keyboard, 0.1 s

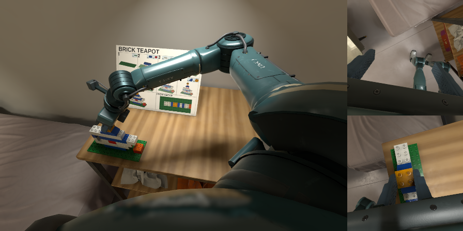R -233 402 343, -50 86 11, 21 0 98, 31. L -548 247 21, 0 100 0, 78 0 63, 110. Base. Head -39 46. Camera 545, 0 72 69, 100 0 0

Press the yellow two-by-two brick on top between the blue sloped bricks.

R> a1 r3 z12
